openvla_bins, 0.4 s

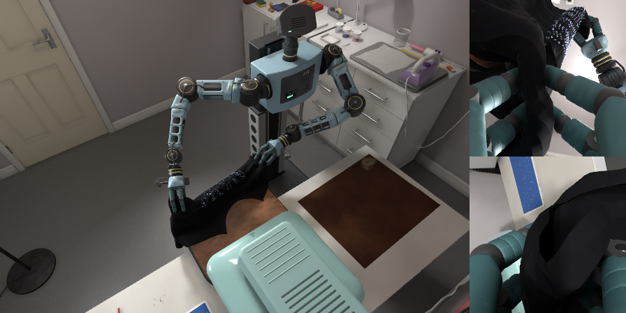R -232 216 1258, 13 98 -17, 1 17 99, 1, tips 18 -5 132, 19 12 132, -19 10 132, -19 -6 132. L 114 18 1430, -79 59 -18, -23 -56 -80, 0, tips 18 0 128, 19 -16 129, -19 -18 130, -19 0 128. Camera 1991, -7 -66 -74

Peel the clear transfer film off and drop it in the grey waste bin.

123 139 155 128 130 129 0 128 128 128 128 128 128 128 128 128 128 128 128 123 139 158 128 128 128 0 128 128 128 128 128 128 128 128 128 128 128 128
